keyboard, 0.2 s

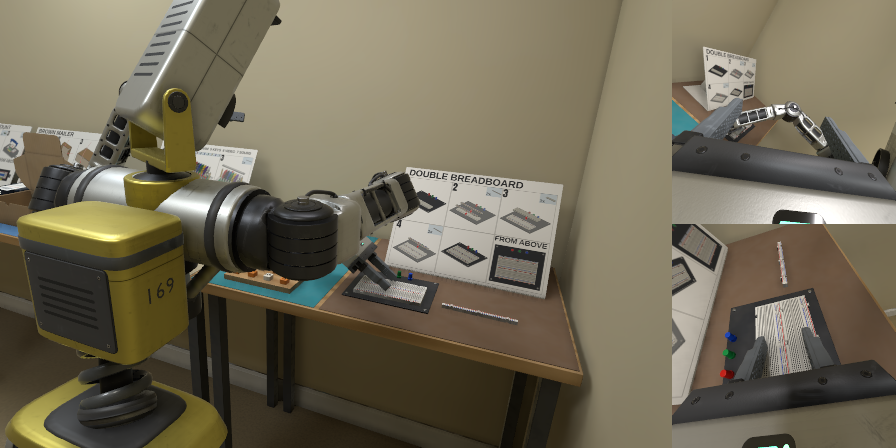R 147 440 940, 76 58 -30, -37 0 -93, 49. L -223 41 938, 100 7 -7, -3 -42 -91, 110. Base. Camera 473, 1 30 95, 100 -4 0

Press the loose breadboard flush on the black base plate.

R> f5 s1
